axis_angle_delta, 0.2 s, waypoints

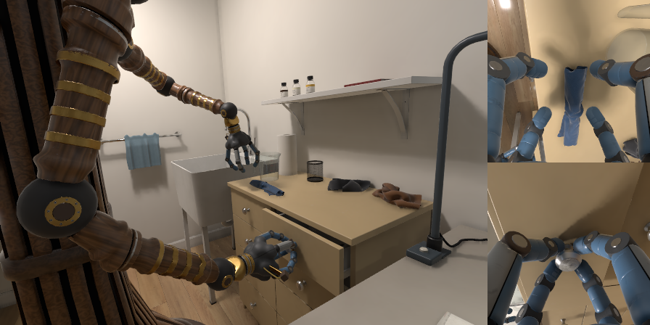R 492 -175 44, 98 15 -15, -21 68 -70, 26, tips 0 -21 178, 22 0 178, 0 24 178, -24 0 179. L 602 279 253, 24 0 -97, 69 70 17, 80, tips 0 50 179, 50 0 179, 0 -50 179, -50 0 179. Base. Camera 0 -781 494, 48 86 -18, 86 -50 -7

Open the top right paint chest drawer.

right position: -1.9 -0.1 0.0; rotation: -0.10 -0.53 -0.84 0.3; gripper: 1.1; thumb: 0.0 1.7 -1.1; index: -2.7 0.1 -1.7; middle: 0.0 -2.7 -1.6; ring: 2.9 0.0 -1.8
left position: 0.0 0.0 0.0; rotation: 0.99 -0.11 -0.02 0.1; gripper: 7.9; thumb: 0.0 0.0 0.0; index: 0.0 0.0 0.0; middle: 0.0 0.0 0.0; ring: 0.0 0.0 0.0
base: 0.0 0.0 0.0
